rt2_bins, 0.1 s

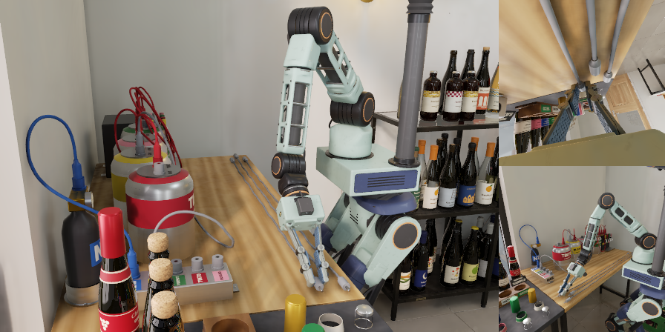R 321 479 30, 1 77 -64, -100 1 0, 16. Base. Camera 671 1325 551, -22 -93 -29, -97 23 0

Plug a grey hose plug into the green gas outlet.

0 132 127 138 128 128 128 255 128 128 128
